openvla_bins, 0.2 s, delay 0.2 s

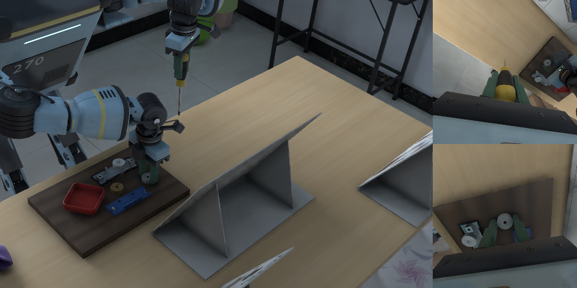R -181 81 1591, -9 78 62, 70 49 -52, 34. L -95 -199 1621, -8 78 62, -40 55 -74, 29. Base. Camera 1895, 8 -77 -63

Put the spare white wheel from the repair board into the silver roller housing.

128 125 126 128 128 128 61 128 128 128 128 128 128 0 128 128 128
